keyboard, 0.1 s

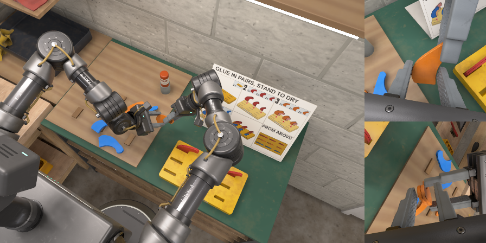R -43 943 471, -68 72 -17, -62 -68 -38, 28. L -84 959 483, 63 68 38, 32 21 -92, 38. Base. Camera 1116, 1 90 44, 100 -1 0

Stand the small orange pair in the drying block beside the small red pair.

R> s1 x20 L> x5
